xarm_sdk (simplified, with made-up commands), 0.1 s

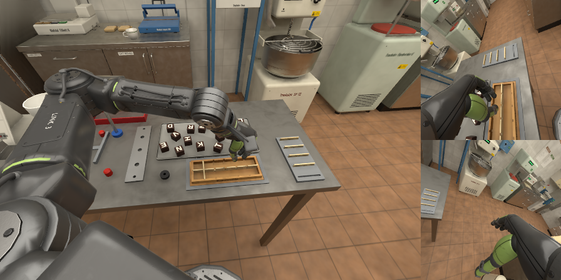R 391 -412 348, 0 0 -100, 100 0 0, 96, tips 15 -12 123, 21 106 124, 4 106 125, -13 107 122, -28 104 102. L 419 103 83, -6 2 -100, -88 47 6, 13, tips 15 -33 124, 24 -61 125, 6 -61 125, -10 -40 66, -22 -39 59. Base. Head 27 47. Camera 93 35 490, 61 31 -73, 45 -89 0
right.set_servo_cartesian([391.4, -412.1, 348.2, -179.9, 0.0, 90.0])
right.set_gripper_position(850)
right.move_thumb(14.9, -12.0, 123.1)
right.move_index(21.1, 105.6, 124.2)
right.move_middle(3.9, 106.3, 125.3)
right.move_ring(-12.5, 106.7, 121.6)
right.move_little(-28.1, 104.4, 102.2)
left.set_servo_cartesian([418.6, 103.1, 82.7, 176.5, -0.5, -118.0])
left.set_gripper_position(119)
left.move_thumb(15.0, -32.5, 124.2)
left.move_index(23.6, -60.9, 125.1)
left.move_middle(6.1, -60.9, 125.1)
left.move_ring(-9.9, -39.8, 65.7)
left.move_little(-21.7, -38.9, 59.4)
base.move(0.0, 0.0, 0.0)
head.move(26.5, 46.5)

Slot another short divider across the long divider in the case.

right.set_servo_cartesian([391.7, -412.6, 348.0, -179.9, -0.1, 90.0])
left.set_servo_cartesian([447.9, 52.8, 86.6, 177.9, -0.5, -102.5])
left.move_thumb(15.0, -32.1, 124.0)
left.move_index(23.3, -61.4, 124.8)
left.move_middle(5.9, -61.5, 125.2)
left.move_ring(-9.9, -39.9, 65.9)
left.move_little(-21.5, -38.9, 59.4)
